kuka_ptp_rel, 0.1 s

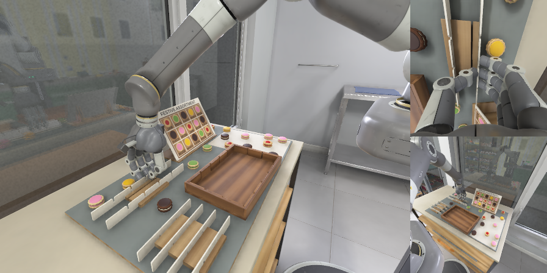R joints -46 60 -15 72 2 49 3, 636 416 47, 13 3 -99, 97 22 14, 0, tips 0 -12 175, 30 8 177, 0 8 177, -30 8 177. Torso joints 880. Base. Camera 123 676 414, 64 -65 -41, -72 -69 -1

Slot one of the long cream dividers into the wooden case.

PTP_REL {A1 -0.07, A2 -1.00, A3 -0.16, A4 0.22, A5 -0.49, A6 1.10, A7 -0.28}
